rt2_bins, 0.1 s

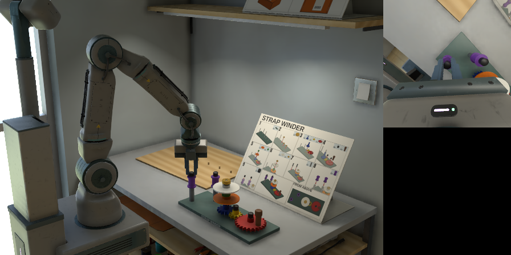R 395 -60 130, 16 19 -97, 76 -64 0, 17. Base. Camera -577 -1307 793, 59 75 -30, 79 -62 -1

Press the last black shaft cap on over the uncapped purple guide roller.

0 128 128 126 128 128 128 255 128 128 128
